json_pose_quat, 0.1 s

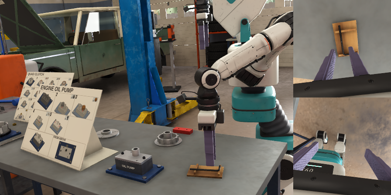R 279 -121 342, 0 0 -100, 0 -100 0, 128. L 161 623 57, 0 0 -100, 2 -100 0, 36. Base. Camera 21 1529 493, 34 -91 -24, -94 -32 -10
{"right": {"position": [0.279, -0.121, 0.342], "rotation": [0.000, -1.000, 0.000, 0.000], "gripper": 0.128}, "left": {"position": [0.161, 0.623, 0.057], "rotation": [0.001, -1.000, -0.009, -0.002], "gripper": 0.036}, "base": [0.000, 0.000, 0.000]}

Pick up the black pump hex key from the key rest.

{"right": {"position": [0.279, -0.121, 0.341]}, "left": {"position": [0.160, 0.622, 0.041], "gripper": 0.020}}
